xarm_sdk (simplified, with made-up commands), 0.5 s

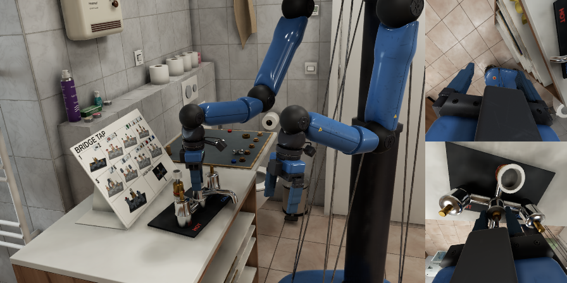R 591 -54 1004, 0 0 -100, -52 -86 0, 40. L 464 215 1033, 20 0 -98, 0 -100 0, 94. Base. Camera 1003 980 1564, -39 -85 -36, -90 44 -7
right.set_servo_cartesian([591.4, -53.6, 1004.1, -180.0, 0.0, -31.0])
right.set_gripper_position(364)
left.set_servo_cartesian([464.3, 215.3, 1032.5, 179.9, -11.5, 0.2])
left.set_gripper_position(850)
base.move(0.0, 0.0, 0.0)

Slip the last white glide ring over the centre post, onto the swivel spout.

right.set_servo_cartesian([591.2, -53.5, 1001.9, -180.0, 0.0, -31.0])
right.set_gripper_position(491)
left.set_servo_cartesian([464.1, 214.9, 1032.5, 179.9, -11.5, 0.2])
base.move(0.0, 0.1, 0.0)
